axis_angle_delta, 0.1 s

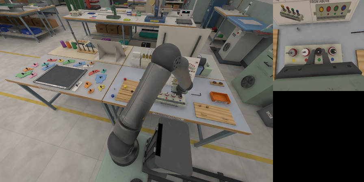R -250 -514 98, 2 -46 -89, -100 -5 0, 22. Base. Camera -48 75 736, 16 -62 -77, -97 -25 0

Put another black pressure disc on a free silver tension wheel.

position: 0.0 0.1 0.0; rotation: -1.00 0.02 0.00 3.1; gripper: 1.5
